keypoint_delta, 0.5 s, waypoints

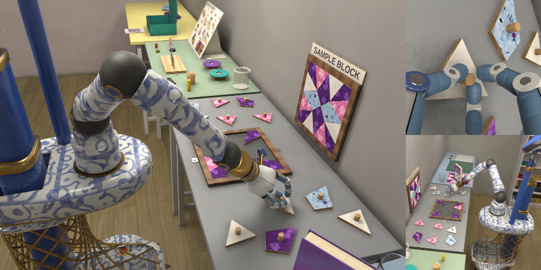R 250 652 675, 71 69 13, 50 -37 -79, 13, tips 0 -15 147, 11 6 146, -13 8 147. Base. Camera 685, 1 55 84, 100 -2 0

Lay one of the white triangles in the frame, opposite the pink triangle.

R498469508506495489493504509t500506498i494496497m507494497
